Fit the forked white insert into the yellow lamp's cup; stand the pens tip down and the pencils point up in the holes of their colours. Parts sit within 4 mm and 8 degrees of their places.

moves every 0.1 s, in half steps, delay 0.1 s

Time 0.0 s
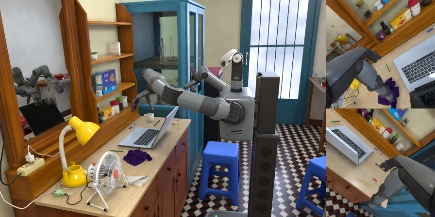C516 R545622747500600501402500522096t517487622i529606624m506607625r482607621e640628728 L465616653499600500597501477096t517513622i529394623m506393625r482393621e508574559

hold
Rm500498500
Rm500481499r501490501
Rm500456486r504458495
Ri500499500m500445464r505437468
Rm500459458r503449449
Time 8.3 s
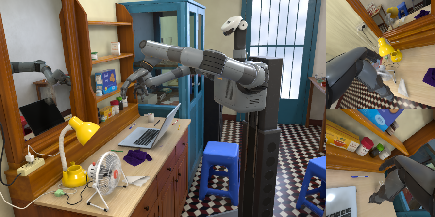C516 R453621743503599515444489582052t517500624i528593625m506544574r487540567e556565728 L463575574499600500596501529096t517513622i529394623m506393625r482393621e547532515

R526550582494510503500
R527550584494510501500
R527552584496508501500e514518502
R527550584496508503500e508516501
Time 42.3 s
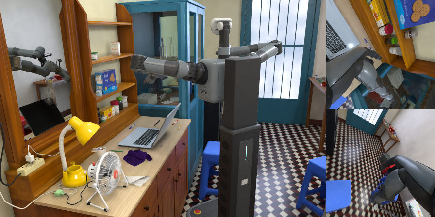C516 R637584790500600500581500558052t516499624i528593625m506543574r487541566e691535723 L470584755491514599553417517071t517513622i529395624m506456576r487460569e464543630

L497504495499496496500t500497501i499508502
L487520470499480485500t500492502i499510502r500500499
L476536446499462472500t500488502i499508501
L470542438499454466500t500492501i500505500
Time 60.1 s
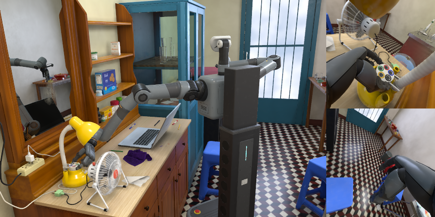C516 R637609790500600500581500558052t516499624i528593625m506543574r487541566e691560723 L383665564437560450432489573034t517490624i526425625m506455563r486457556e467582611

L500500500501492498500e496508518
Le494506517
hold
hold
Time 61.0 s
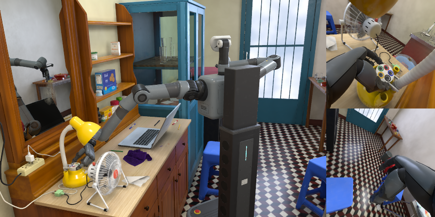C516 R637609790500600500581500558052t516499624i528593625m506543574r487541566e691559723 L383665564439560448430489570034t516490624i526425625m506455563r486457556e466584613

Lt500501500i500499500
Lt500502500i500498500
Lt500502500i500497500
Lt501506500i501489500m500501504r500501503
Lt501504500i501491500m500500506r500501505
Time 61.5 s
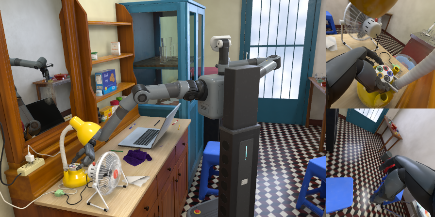C516 R637609790500600500581500558052t516499624i528593625m506543574r487541566e691559723 L383665564439560448430490570039t516493624i526421625m506455563r486457556e466584613

Lt501500500m500500506r500501505
Lm500500506r500501505
Lm500500505r500501505
Lm500501504r500501504
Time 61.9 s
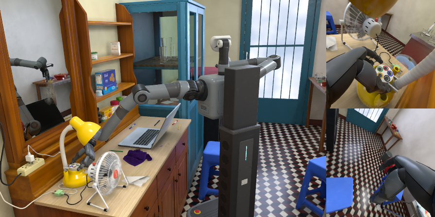C516 R637609790500600500581500558052t516499624i528593625m506543574r487541566e691559723 L383665564439560448430490570044t517495624i527413625m506456571r487459563e466584613

Lm500501503r500501503
hold
Lm500500501
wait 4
L497502501
L497504501
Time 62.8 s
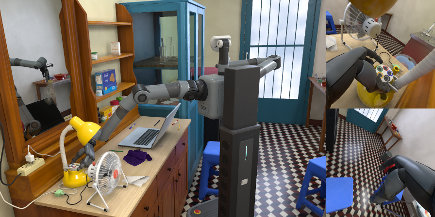C516 R637609790500600500581500558052t516499624i528593625m506543574r487541566e691559723 L383665564439560448430490570043t517495624i527413625m506456575r487460567e466584613

hold
hold
L513488511
L530474525
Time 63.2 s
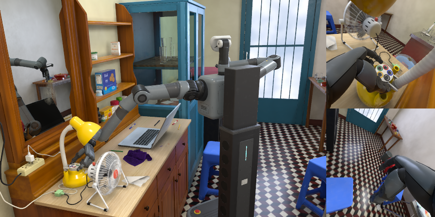C516 R637609790500600500581500558052t516499624i528593625m506543574r487541566e691559723 L382665564439560448430489570043t517494624i527413625m506456575r487460567e466584613

L551468542t499501500
L563470550
L542482533
L513494511
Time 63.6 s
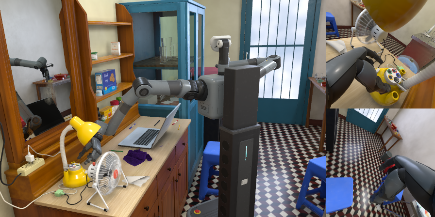C516 R637609790500600500581500558052t516499624i528593625m506543574r487541566e691559723 L392659572439560449430489571043t517495624i527413625m506456575r487460567e470572606

hold
hold
hold
hold
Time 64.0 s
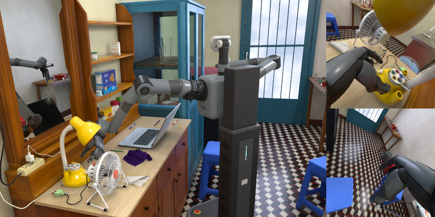C516 R637608790500600500581500558052t516499624i528593625m506543574r487541566e691559723 L394659573439560448430489570043t517495624i527413625m506456575r487460567e470571606

L503500499
hold
L501500498
hold
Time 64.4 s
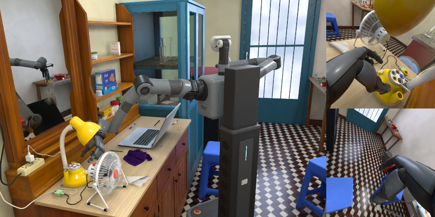C516 R637609790500600500581500558052t516499624i528593625m506543574r487541566e691559723 L394659573439560448430489570043t517495624i527413625m506456575r487460567e470571606

hold
hold
Li500499500
Lt500504500i500494501
Lt500511500i501489501
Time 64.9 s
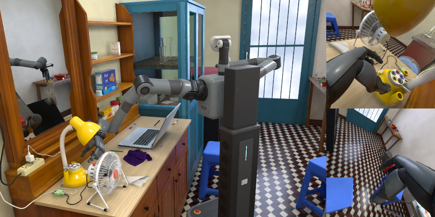C516 R637609790500600500581500558052t516499624i528593625m506543574r487541566e691559723 L394659573439560448430489570045t517495624i527411625m506456575r487460567e470570605

Lt500514499i501485499
L500500500t500513498i501489498
hold
hold
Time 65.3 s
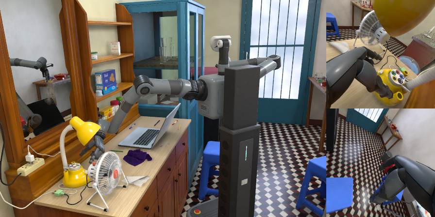C516 R637609790500600500581500558052t516499624i528593625m506543574r487541566e691559723 L394659573439560448430489570069t516511622i529396624m506456575r487460567e470570605

Lt500502500
Li500499500
Lt501495501i500501500
L511494525505486510500t500488502i499506501
L524488556515470524500t500492502i499511501
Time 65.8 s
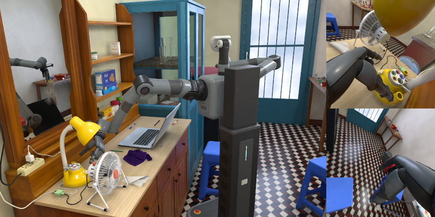C516 R637609790500600500581500558052t516499624i528593625m506543574r487541566e691559723 L394659573439560448430489570069t516512622i529397624m506456575r487460567e470570605

L532484576520462530500t500496501i500502500
L533482578522458530500i500500499
L533482580524458531500i500500499
L533482580524458531500
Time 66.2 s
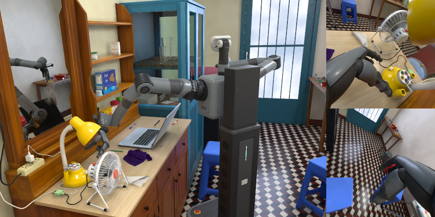C516 R637609790500600500581500558052t516499624i528593625m506543574r487541566e691559723 L400655587442556441419466547057t517504624i528404626m506456575r487460567e471568605

L533482578522458530500t500498499i500503499
L533482578522458530500i500501500
L531482578521458532500t500496501i500504501m500500499
L531482578522458530500t500499500i500500501m500499500
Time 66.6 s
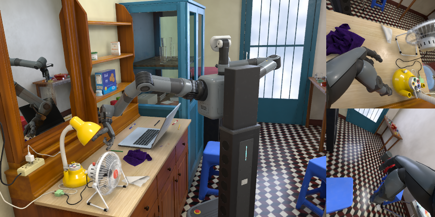C516 R637609790500600500581500558052t516499624i528593625m506543574r487541566e691559723 L408651605449553433421441514054t517502624i528407625m506456575r487460567e473565604

L531482578522458530500i500499500m500499500
L531482578524458531500i500499499m500500501
L531482578524458531500
L531482578522458530500m500501500
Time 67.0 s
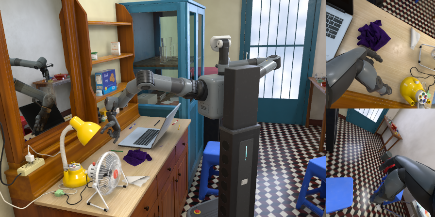C516 R637609790500600500581500558052t516499624i528593625m506543574r487541566e691559723 L415648622458554427438424480053t517501624i528407625m506456575r487460567e475562602

L532482576522458530500
L532482576522460530500
L523486552516472522500
L510494520
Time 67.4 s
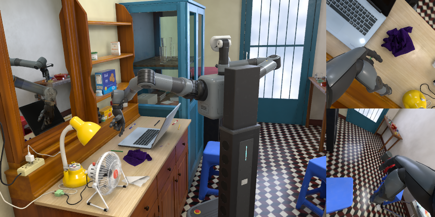C516 R637609790500600500581500558052t516499624i528593625m506543574r487541566e691559723 L423644639468557425468419452052t517501624i528408625m506457575r487460567e476560601

hold
hold
hold
hold
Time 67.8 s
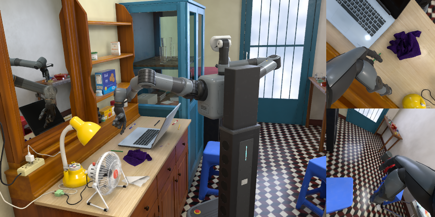C516 R637609790500600500581500558052t516499624i528593625m506543574r487541566e691559723 L424643641469558425474419448052t517501624i528408625m506457575r487460567e476560600

L498500499
L498502499500498500500
hold
L500500500500500500500
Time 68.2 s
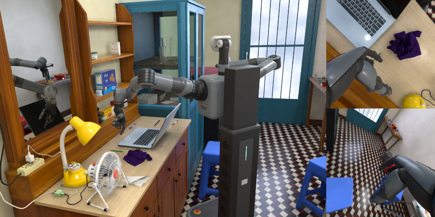C516 R637609790500600500581500558052t516499624i528593625m506543574r487541566e691559723 L424643641470558424474419448052t517501624i528408625m506457575r487460567e476560600

hold
hold
B500500495
B500500484
B500500468
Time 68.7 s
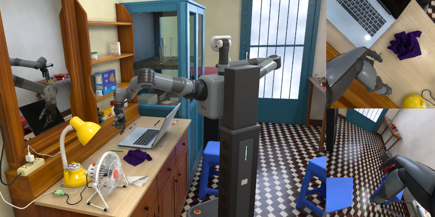C516 R639608789500600500582500557052t516499624i528593625m506543574r487541566e692559721 L424643644469558425473419448052t517501624i528408625m506457575r487460567e476560602

R504500499 L501500504 B500500454
B500500442
B500500435
B500500430
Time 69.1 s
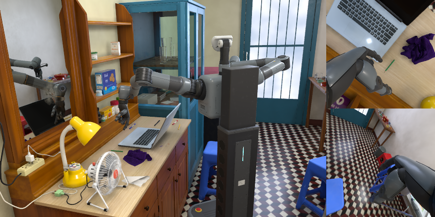C516 R659608781500600500589500545052t516499624i528593625m506543574r487541566e701559709 L426643668459558430466419452052t517501624i528408625m506457575r487460567e472560616

R500500498 L500500500 B500500428
B500500427
B500500431
R502500500 L500498500 B500500438
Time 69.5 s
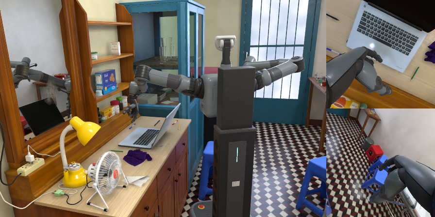C516 R688609764500600500597500525052t516499624i528593625m506543574r487541566e713559685 L435643704445558441457419461052t517501624i528408625m506457575r487460567e469560643

B500500449
R498500500 B500500461
B500500474
R496498501 L497502496 B500500488
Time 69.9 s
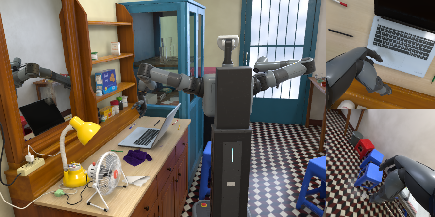C516 R706609748500600500600500509052t516499624i528593625m506543574r487541566e719559663 L447643728436558450451419468052t517501624i528408625m506457575r487460567e471560666

R497498503
L497500497
hold
hold
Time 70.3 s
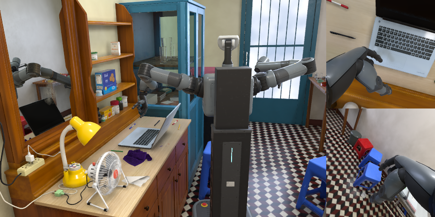C516 R706608748500600500600500509052t516499624i528593625m506543574r487541566e719559663 L447643728436558450451419468052t517501624i528408625m506457575r487460567e472560666

hold
hold
L499506515511480504500
L496514528522458507500
L495516532524450509500
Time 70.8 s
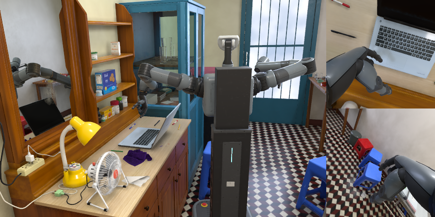C516 R706609748500600500600500509052t516499624i528593625m506543574r487541566e719559663 L447644729438559448454419463052t517501624i528408625m506457575r487460567e471560666

L497516531524450509500
L499514531524452509500
L497512531526452509500
L497514531526450509500
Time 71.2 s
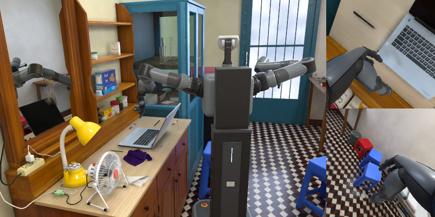C516 R706609748500600500600500509052t516499624i528593625m506543574r487541566e719559663 L446648736457567439483428433052t517501624i528408625m506457575r487460567e471562669

L496516529526450509500
L496516528524452509500
L496514528524452509500
L496514529526452509500
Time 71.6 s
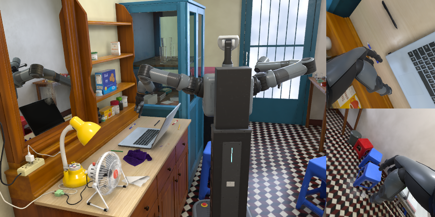C516 R706609748500600500600500509052t516499624i528593625m506543574r487541566e719559663 L446651742474575440512441420052t517501624i528408625m506457575r487460567e471563671

L498514527526452509500
L498514527524450509500
L498514527524450509500
L498514527526450509500
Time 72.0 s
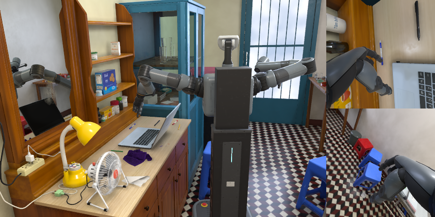C516 R706608748500600500600500509052t516499624i528593625m506543574r487541566e719559663 L446655749489585448545458421052t517501624i528408625m506457575r487460567e471564673

L498516527526450509500
L497516525524452509500
L497516525524452509500
L500516527526450509500
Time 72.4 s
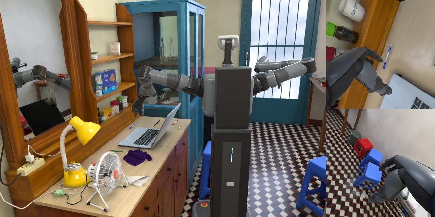C516 R706609748500600500600500509052t516499624i528593625m506543574r487541566e719559663 L446658755500593464575476438052t517501624i528408625m506457575r487460567e470566675

L500514527526450509500
L499516525524450509500
L499516525524450509500
L500516527524450509500e504514530
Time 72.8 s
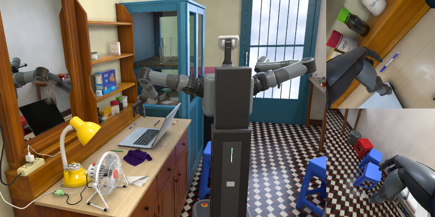C516 R706609748500600500600500509052t516499624i528593625m506543574r487541566e719559663 L446662762503599483594491467052t517501624i528408625m506457575r487460567e470570680

L501516524523454509500
L501508516515472505500
L501504504
hold
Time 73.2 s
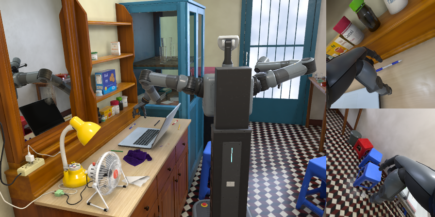C516 R706609748500600500600500509052t516499624i528593625m506543574r487541566e719559663 L446665767501600500600499497052t517501624i528408625m506457575r487460567e471573685

hold
L489520496
L476542493498498502500
L471552490
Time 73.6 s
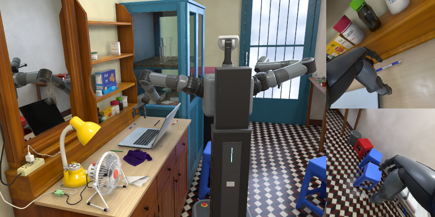C516 R706608748500600500600500509052t516499624i528593625m506543574r487541566e719559663 L445666767500600500600500497052t517501624i528408625m506457575r487460567e471574686

L472548492
L480540494
L489532496
L498526498
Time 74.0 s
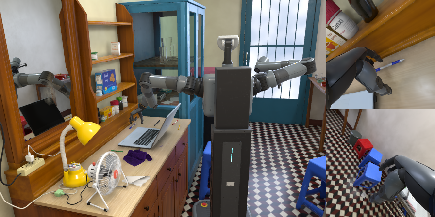C516 R706608748500600500600500509052t516499624i528593625m506543574r487541566e719559663 L439677765500600499600500498052t517501624i528408625m506457575r487460567e471579688

L500524498
hold
L500504500
hold
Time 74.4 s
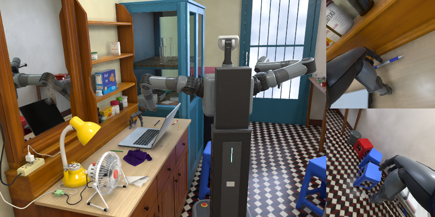C516 R706609748500600500600500509052t516499624i528593625m506543574r487541566e719559663 L439682765500600499600500498052t517501624i528408625m506457575r487460567e472581690

hold
L500502500
L500504500
L500504500
Li500499500
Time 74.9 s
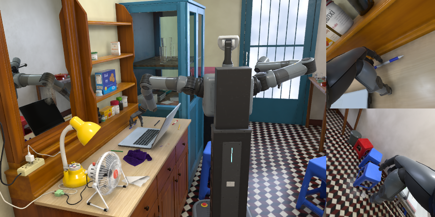C516 R706609748500600500600500509052t516499624i528593625m506543574r487541566e719559663 L439682765499600500600501498052t517501624i528408625m506457575r487460567e472582690

hold
hold
L510502498
L519500494
L525500493
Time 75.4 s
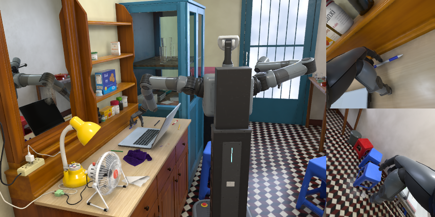C516 R706609748500600500600500509052t516499624i528593625m506543574r487541566e719559663 L441682764499600500600501498053t517501624i528406625m506457575r487460567e471581690

L527498492
L525498493i500501501
L523498493
L525498493i500501500
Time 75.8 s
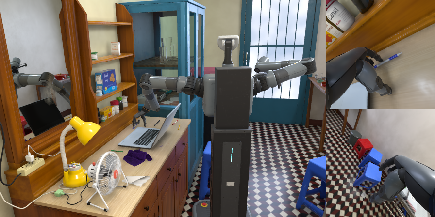C516 R706609748500600500600500509052t516499624i528593625m506543574r487541566e719559663 L446682763499600500600501498053t517501624i528406625m506457575r487460567e471580689

L523498493
L513498495
hold
hold
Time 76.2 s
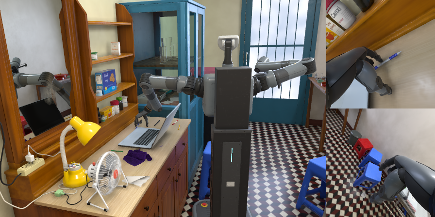C516 R706609748500600500600500509052t516499624i528593625m506543574r487541566e719559663 L449682762499600500600501498052t517501624i528407625m506457575r487460567e471580688

hold
L500478500t500496499i500505496
L495456497t500492494i499511488
L481450488500496500500t500488487i499513485
L464454477500494500500t500488485i499511488
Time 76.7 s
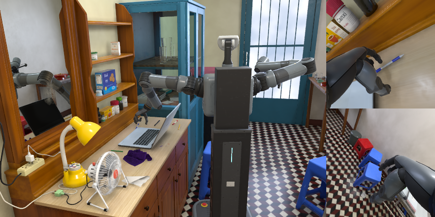C516 R706609748500600500600500509052t516499624i528593625m506543574r487541566e719559663 L447674761499600500600501499037t517491618i527420614m506457575r487460567e470576684

L448458468500492500500t500490490i499510495
L444464467500490500500t500490495i499510499
L463478479t500490499i499510500
Lt500490500i499505500
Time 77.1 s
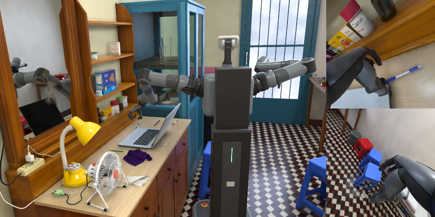C516 R706608748500600500600500509052t516499624i528593625m506543574r487541566e719559663 L438667755499600500600501505020t517480608i526431609m506457575r487460567e470571679

Lt500497500i500501499
L500500500t501498498i500506497m500500498r500500498
Lt500502499i500502500m500499500r500499500
Lt500498500r500500501
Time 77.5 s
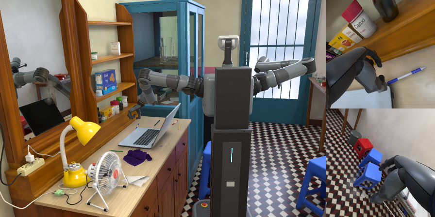C516 R706609748500600500600500509052t516499624i528593625m506543574r487541566e719559663 L437667755499600500600501504011t518474607i525437607m506457574r487460566e470571678

L503510503500496500500t500497500i500502500m500500501r500500501
L507534513500486498500t501491497i500508496m500500497r500500497
L511552522500480498500t500499500i500499500m500501500r500500501
L511558524500478500500i500496502m500500501r500500501
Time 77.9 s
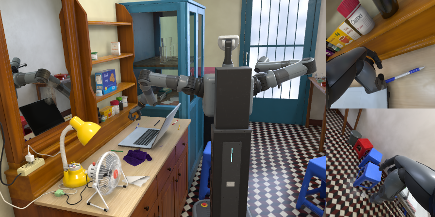C516 R706608748500600500600500509052t516499624i528593625m506543574r487541566e719559663 L438672756500600500599500511003t518469606i525442606m506456573r487460565e470573681

L511554520502480500500e510538547
L507544513502486500500e510528537
L506534509500492500500
L503528503
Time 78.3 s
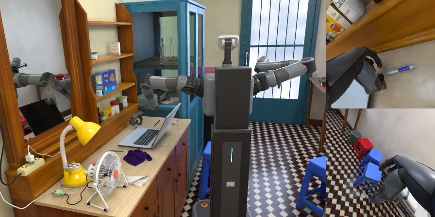C516 R706609748500600500600500509052t516499624i528593625m506543574r487541566e719559663 L440683761501600500597499524009t517471607i525436609m506456575r487460567e472583692

L500520500
hold
hold
hold
